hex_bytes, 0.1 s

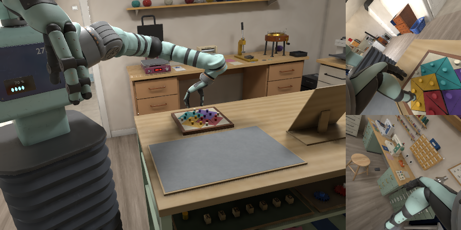R -138 80 310, -1 100 0, 64 1 -77, 81, tips 13 -10 103, 18 89 104, 3 90 105. L 75 413 1096, 1 100 1, 100 -1 4, 45, tips 13 -12 106, 20 -70 108, 6 -70 107. Base. Camera 522, -2 39 92, 100 6 0

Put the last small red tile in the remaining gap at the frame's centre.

8008008008008008000008008008008008008008008008007DA7D47AF8008038810008008008008007EC7F88017E27F6800800800
